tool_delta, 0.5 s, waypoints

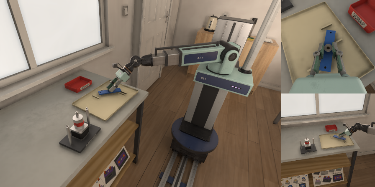R -147 565 875, -64 64 -43, -56 0 83, 24. Camera 604, 4 56 83, 100 -7 0

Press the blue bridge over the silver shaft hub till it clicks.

R541491478502500499476
